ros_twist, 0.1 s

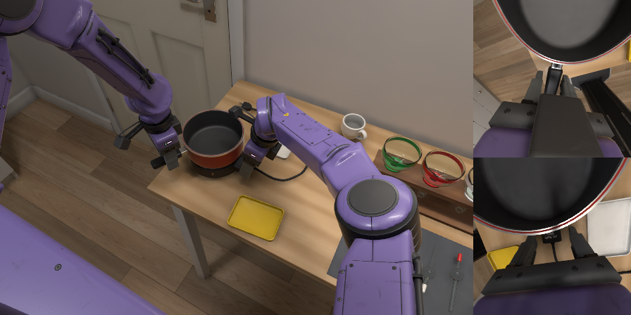R 562 98 39, -1 25 -97, 100 3 0, 64. L 447 268 86, 0 0 -100, -48 -88 0, 37. Camera 108 -144 741, 51 32 -80, 50 -87 -3

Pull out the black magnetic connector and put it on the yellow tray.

right_twist: {linear: {x: 0.001, y: -0.001, z: -0.007}, angular: {x: 0.00, y: 0.00, z: 0.00}}
right_gripper: {position: 0.064}
left_twist: {linear: {x: 0.000, y: 0.000, z: 0.000}, angular: {x: -0.04, y: -0.02, z: 0.00}}
left_gripper: {position: 0.011}
